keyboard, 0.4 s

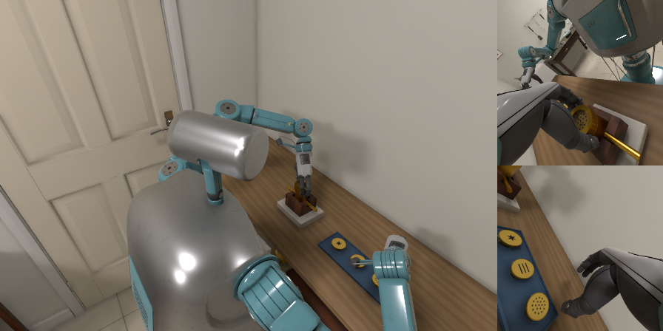R 402 739 524, 28 95 16, 50 -29 82, 65, tips 15 7 125, 21 87 126, 4 87 125. L 178 723 843, 1 100 0, -9 0 100, 64, tips 15 -7 124, 21 -85 125, 4 -86 126. Base. Camera 1676, -2 59 81, 100 3 0

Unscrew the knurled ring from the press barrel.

L> d1 w2 e49 x1 thumb 0 -1 0
